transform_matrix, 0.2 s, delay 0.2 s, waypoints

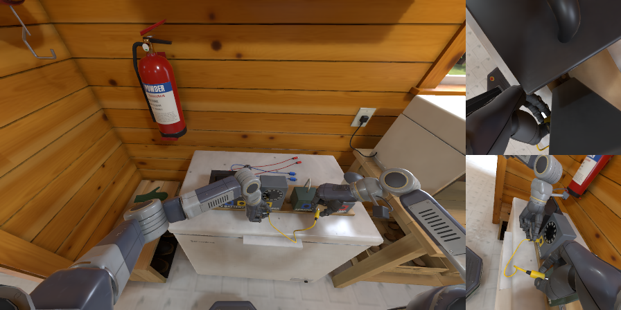R 405 -304 158, -12 12 -99, 57 82 4, 2, tips 15 35 124, 16 59 125, 7 45 62, -10 43 56, -22 42 51. L 454 -142 68, 1 -80 -60, 4 -60 80, 6, tips 15 -35 124, 25 -57 126, 5 -56 124, -10 -43 55, -22 -42 51. Base. Head 0 42. Camera 117 -2 688, 74 0 -67, 0 -100 0
right matrix: -0.814 0.569 -0.116 0.405 0.556 0.822 0.124 -0.304 0.166 0.037 -0.985 0.158; gripper: 0.002; thumb: 0.015 0.035 0.124; index: 0.016 0.059 0.125; middle: 0.007 0.045 0.062; ring: -0.010 0.043 0.056; little: -0.022 0.042 0.051
left matrix: 0.999 0.039 0.015 0.454 0.036 -0.603 -0.797 -0.142 -0.022 0.797 -0.604 0.068; gripper: 0.006; thumb: 0.015 -0.035 0.124; index: 0.025 -0.057 0.126; middle: 0.005 -0.056 0.124; ring: -0.010 -0.043 0.055; little: -0.022 -0.042 0.051
base: 0.000 0.000 0.000
head: -0.002 0.733

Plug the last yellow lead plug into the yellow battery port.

right matrix: -0.814 0.569 -0.116 0.405 0.556 0.822 0.125 -0.305 0.166 0.037 -0.985 0.157; gripper: 0.000; thumb: 0.016 0.043 0.122; index: 0.017 0.051 0.124; middle: 0.006 0.045 0.063; ring: -0.010 0.043 0.055; little: -0.021 0.041 0.052
left matrix: 0.999 0.039 0.015 0.464 0.036 -0.603 -0.797 -0.142 -0.022 0.797 -0.604 0.070; gripper: 0.000; thumb: 0.018 -0.063 0.112; index: 0.021 -0.042 0.119; middle: 0.005 -0.045 0.118; ring: -0.010 -0.043 0.056; little: -0.021 -0.041 0.052
head: 0.000 0.732
